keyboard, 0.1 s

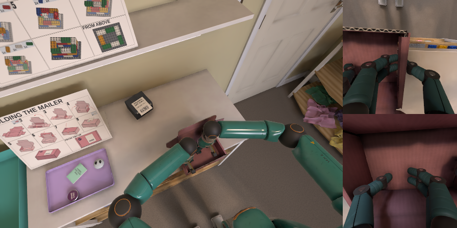R 156 871 288, 0 100 0, -91 0 -40, 32, tips 0 -25 145, 12 24 146, -12 24 147. L 42 868 208, -6 100 -3, -91 -6 -41, 3, tips 0 11 143, 12 -10 144, -12 -10 144. Base. Camera 891, -1 87 49, 100 1 0

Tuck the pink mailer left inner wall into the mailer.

R> z2 L> x3 thumb 0 10 6 index 0 -8 4 middle 0 -9 5
